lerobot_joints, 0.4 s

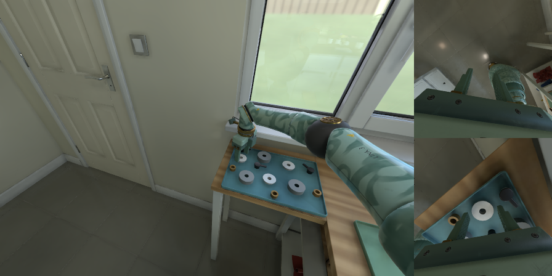R joints 86 38 -93 45 -116 89 -42, 617 -405 33, 0 0 -100, 39 -92 0, 63. L joints 83 81 -62 118 139 -128 82, 401 403 226, 0 1 -100, -1 -100 -1, 46. Torso joints 282. Base. Head -24 37. Camera 169 -35 551, 73 -33 -60, -41 -91 0
{"right_j1.pos": 86.2, "right_j2.pos": 38.0, "right_j3.pos": -93.0, "right_j4.pos": 44.8, "right_j5.pos": -115.6, "right_j6.pos": 88.6, "right_j7.pos": -41.6, "right_grip.pos": 57, "left_j1.pos": 83.3, "left_j2.pos": 80.9, "left_j3.pos": -61.5, "left_j4.pos": 117.6, "left_j5.pos": 138.6, "left_j6.pos": -127.7, "left_j7.pos": 81.6, "left_grip.pos": 42, "t1.pos": 282.1, "forward.pos": 0.0, "left.pos": 0.0, "turn_left.pos": 0.0, "pan.pos": -24.1, "tilt.pos": 37.1}

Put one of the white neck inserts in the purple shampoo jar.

{"right_j1.pos": 85.1, "right_j2.pos": 37.3, "right_j3.pos": -92.6, "right_j4.pos": 43.7, "right_j5.pos": -115.3, "right_j6.pos": 87.3, "right_j7.pos": -41.6, "right_grip.pos": 57, "left_j1.pos": 83.3, "left_j2.pos": 80.8, "left_j3.pos": -61.5, "left_j4.pos": 117.6, "left_j5.pos": 138.6, "left_j6.pos": -127.7, "left_j7.pos": 81.6, "left_grip.pos": 42, "t1.pos": 282.2, "forward.pos": 0.0, "left.pos": 0.0, "turn_left.pos": 0.0, "pan.pos": -24.0, "tilt.pos": 37.1}
